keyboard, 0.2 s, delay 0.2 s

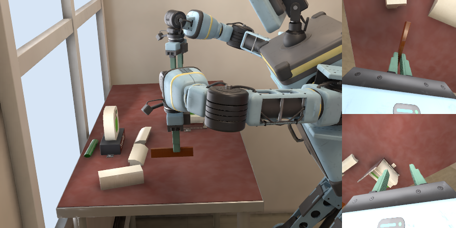R 2 490 1859, -1 100 -1, 42 1 91, 56. L -10 585 1304, 0 100 0, 1 0 100, 8. Base. Camera 1556, -2 34 94, 100 5 0

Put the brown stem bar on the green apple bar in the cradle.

L> x8 B 8 -34 0.1
